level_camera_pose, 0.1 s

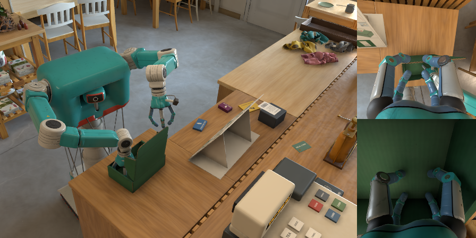R -188 1158 1016, -1 100 0, -99 -1 -13, 62, tips 0 -38 123, 38 0 123, 0 38 123, -38 0 123. L -19 856 1028, 16 94 -29, 8 -31 -95, 38, tips 0 26 123, 25 0 123, 0 -25 123, -25 0 123. Base. Camera 1973, 3 63 78, 100 -5 0
R453789504499600500401499487062t500500500i500500500m500500500r500500500 L495714507516594471508469405038t500500500i500500500m500500500r500500500 B500500500

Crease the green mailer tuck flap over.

R452792504499600500401499487062i501500502r496500501 L496714507516594470508469405038
